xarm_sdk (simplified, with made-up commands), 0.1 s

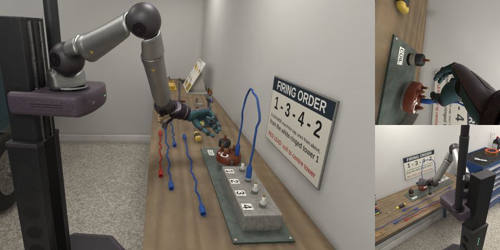R 602 92 938, 75 -30 -59, 49 85 19, 30, tips 15 24 124, 23 69 126, 6 69 125, -10 40 66, -22 39 59. Base. Camera 524 -989 1329, -3 95 -32, 100 5 5
arm.set_servo_cartesian([602.5, 91.9, 937.9, 162.0, 51.7, 135.8])
arm.set_gripper_position(265)
arm.move_thumb(14.6, 24.3, 124.1)
arm.move_index(23.3, 69.2, 125.6)
arm.move_middle(6.0, 69.2, 125.3)
arm.move_ring(-9.8, 40.3, 65.9)
arm.move_little(-21.7, 39.4, 59.3)
base.move(0.0, 0.0, 0.0)

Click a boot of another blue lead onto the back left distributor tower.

arm.set_servo_cartesian([563.9, 145.8, 929.1, 160.3, 41.5, 130.0])
arm.set_gripper_position(263)
arm.move_thumb(14.8, 24.2, 124.0)
arm.move_index(23.3, 69.3, 125.6)
arm.move_middle(6.0, 69.3, 125.3)
arm.move_ring(-9.9, 40.3, 65.0)
arm.move_little(-21.4, 39.4, 58.7)
base.move(0.0, -0.1, 0.0)
